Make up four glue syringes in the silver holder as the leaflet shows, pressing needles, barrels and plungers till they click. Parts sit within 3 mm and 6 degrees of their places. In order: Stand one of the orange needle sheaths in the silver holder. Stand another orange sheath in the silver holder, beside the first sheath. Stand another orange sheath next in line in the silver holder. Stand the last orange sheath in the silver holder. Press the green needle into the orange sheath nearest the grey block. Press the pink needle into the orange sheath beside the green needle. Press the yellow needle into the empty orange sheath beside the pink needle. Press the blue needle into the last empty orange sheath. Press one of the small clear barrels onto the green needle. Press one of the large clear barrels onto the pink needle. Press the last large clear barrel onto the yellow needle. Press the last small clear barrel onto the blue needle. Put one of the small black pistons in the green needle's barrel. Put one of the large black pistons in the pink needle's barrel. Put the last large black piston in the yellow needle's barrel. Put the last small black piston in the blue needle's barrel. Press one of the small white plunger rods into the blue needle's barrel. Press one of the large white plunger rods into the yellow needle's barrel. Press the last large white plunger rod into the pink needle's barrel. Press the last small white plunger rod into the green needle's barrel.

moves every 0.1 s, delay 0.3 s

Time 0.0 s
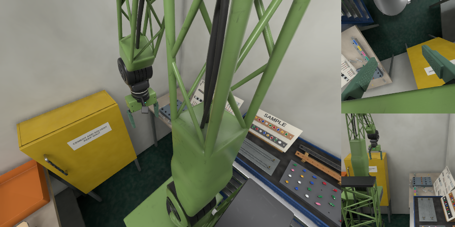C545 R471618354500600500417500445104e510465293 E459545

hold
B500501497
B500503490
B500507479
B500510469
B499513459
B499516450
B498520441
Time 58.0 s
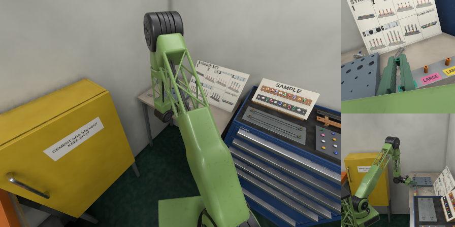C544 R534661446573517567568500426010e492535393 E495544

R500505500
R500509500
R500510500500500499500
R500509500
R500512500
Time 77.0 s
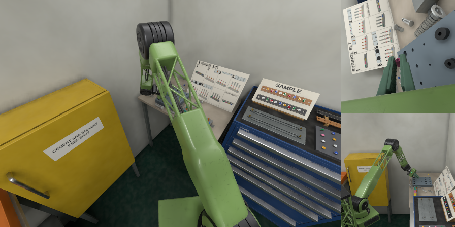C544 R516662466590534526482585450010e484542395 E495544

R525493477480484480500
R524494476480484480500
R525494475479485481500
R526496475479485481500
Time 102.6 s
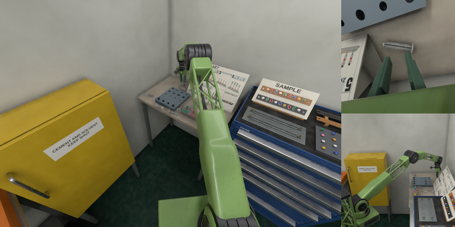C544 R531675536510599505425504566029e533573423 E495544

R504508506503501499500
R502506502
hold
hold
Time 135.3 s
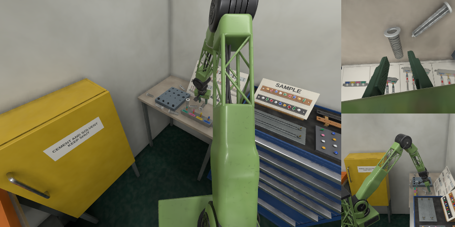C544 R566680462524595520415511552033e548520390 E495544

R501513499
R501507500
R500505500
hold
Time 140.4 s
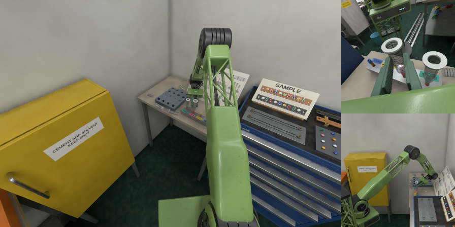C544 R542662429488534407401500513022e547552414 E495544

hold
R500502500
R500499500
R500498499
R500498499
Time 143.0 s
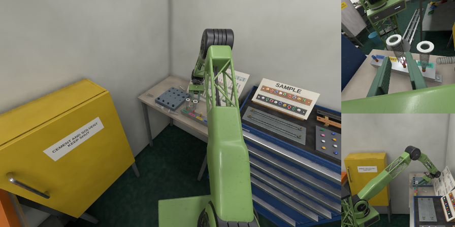C544 R545652441479543412405511528041e552550412 E495544

R493461519511524482500
R481469518511524482500
R466489511511524481500
R457508503511524481500
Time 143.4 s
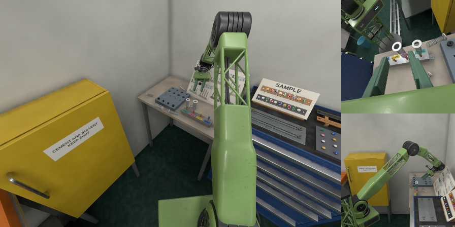C544 R544635450465563431426527562041e557532400 E495544

R455523497511524482500
R460530494512524482500
R467535491512524482500
R472540489511523481500
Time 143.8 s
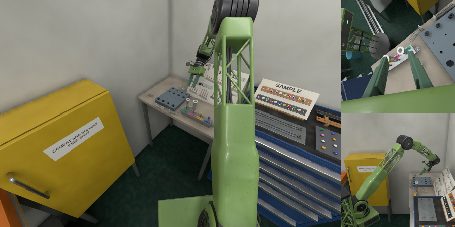C544 R529638451465580451456532584041e548518389 E495544

R478544487511523481500
R482543486512523482500
R486540486511521483500
R488537487510519484500
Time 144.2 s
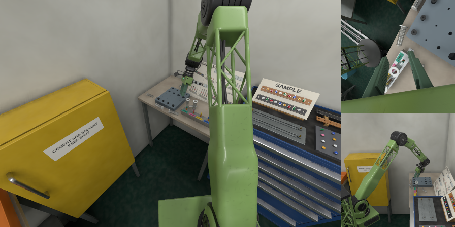C544 R515657446478595479502522598041e537512382 E495544

R490533489508517486500
R492528490507514489500
R495522493505510492500
R497516496503506495500
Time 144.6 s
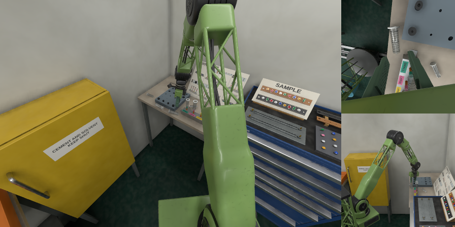C544 R511672441496600495531506595041e525512381 E495544

R499511498
R500507500
R500503500
hold
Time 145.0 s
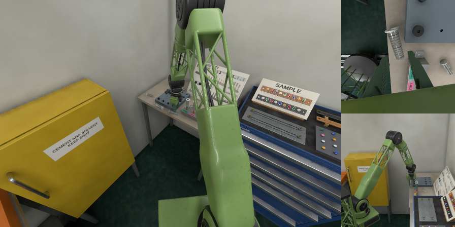C544 R509678439502600499539500592041e520515383 E495544

hold
hold
R500506500500500500492
R501512500
R501517500
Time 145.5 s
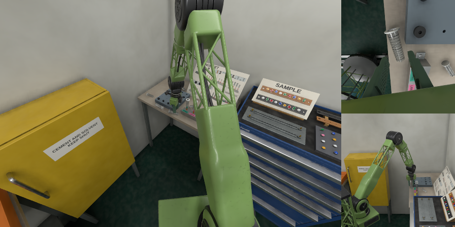C544 R509679439502600499539500592041e520515383 E495544

R500518500
R500517500
R500513500
R500507500
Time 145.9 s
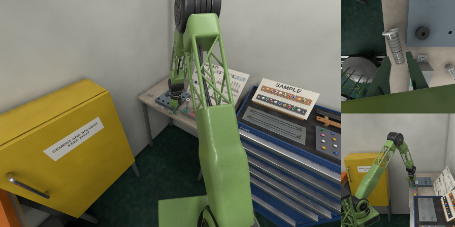C544 R509685439502600499539500592033e519519387 E495544

R500505500
hold
hold
R500500500500501499466
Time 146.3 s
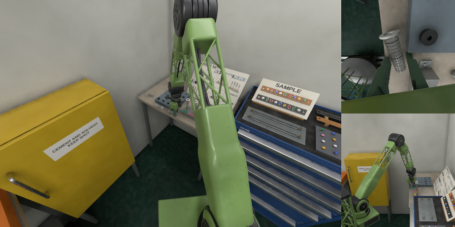C544 R509689439502600499539500592033e518522390 E495544

hold
R499500500500500500500
hold
R500500500
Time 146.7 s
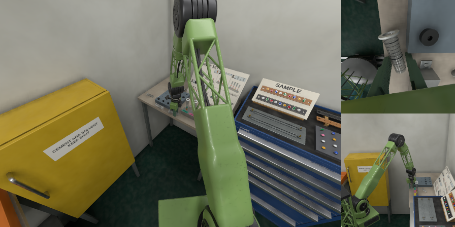C544 R510689439503600499539500592023e518522390 E495544

hold
hold
hold
R500495500
R500490499499499500500
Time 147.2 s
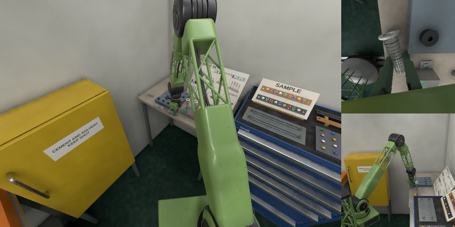C544 R509689439503600499539500592022e518522390 E495544

R498487496496496500500
R496487492492492500500
R493490486485486500500
R492494480480481500500
R493497477477478500500
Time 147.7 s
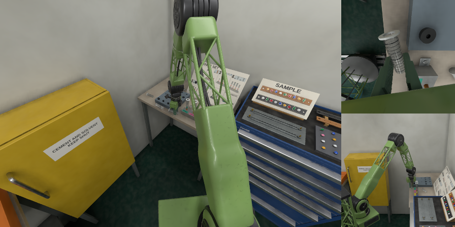C544 R509685438503600495535503593022e518520387 E495544

R497494476476477500500
R503492477476477500500
R508490479476477499500
R513489482476477499500
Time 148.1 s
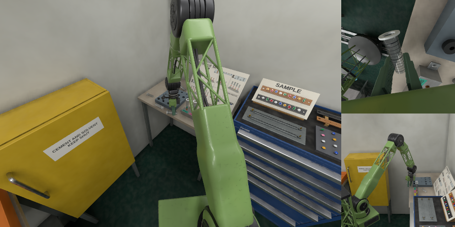C544 R506682429508595469508531595022e514525391 E495544

R517488486475477499500
R520487488475477499500
R521487490476477499500
R522487491476477499500
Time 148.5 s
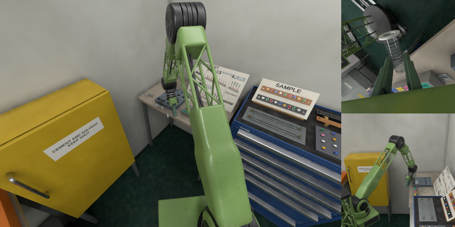C544 R510678421523579444478561577022e510532396 E495544

R522488492476477499500
R521488494476477499500
R522487494476477499500
R522487495476477499500
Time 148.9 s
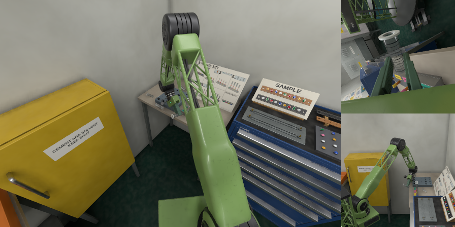C544 R519672417544557431458581540022e506540401 E495544

R523487496477476500500
R522488497477476500500
R522488497476476499500
R522489499476476499500
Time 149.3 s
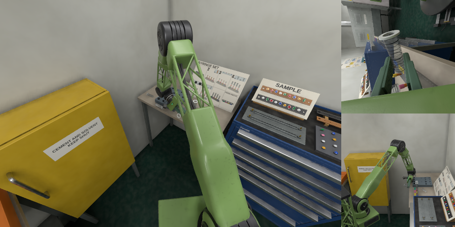C544 R529666414570531436452587490022e501544402 E495544

R522488500477477499500
R522489501477477500500
R522490503477476500500
R522490505477476500500
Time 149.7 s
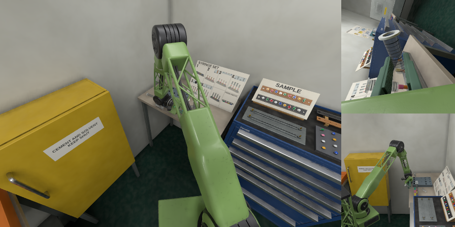C544 R537661413587514453461578451022e496546402 E495544

R522491507476477500500
R521494511476477500500
R520496513477476500500
R518497515477476500500
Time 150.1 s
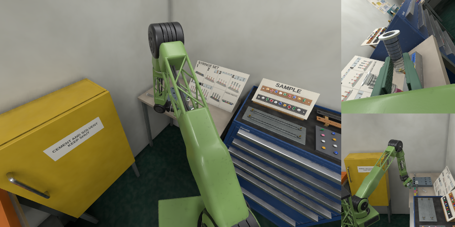C544 R548656415599502486487552415022e494543399 E495544

R517497517477477500500
R515500517478478501500
R513502515481481501500
R508505511487486500500
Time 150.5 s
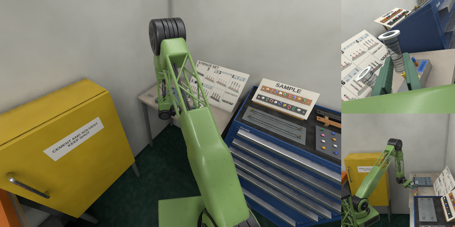C544 R555655421599501515514524404022e498538397 E495544

R505507506492492500500
R502507503
R500504501
R500503500
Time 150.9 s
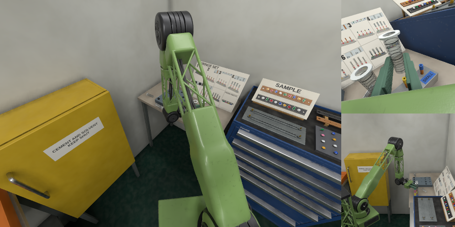C544 R559656426593508537537501407022e503536397 E495544

hold
R500500500
hold
hold
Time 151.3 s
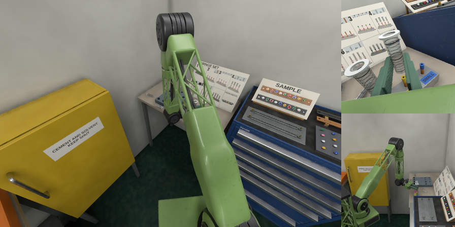C544 R560658427592509538538500408022e503537398 E495544

hold
R500505500
R500509500
R500511500
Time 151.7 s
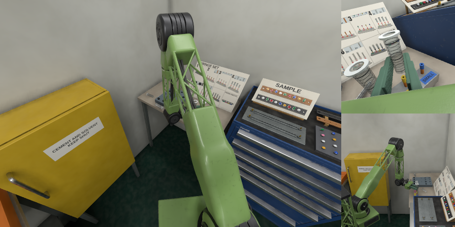C544 R559658427592509538538500408022e503537398 E495544

R500510500
R500509500
R500508500
R500508500
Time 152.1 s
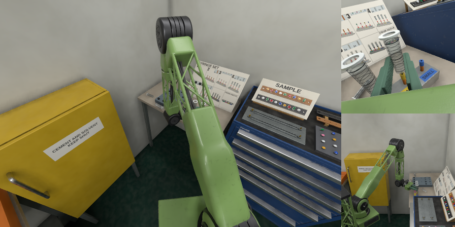C544 R559662427592509538538500408022e502541400 E495544

R500508501
hold
R501505500
hold
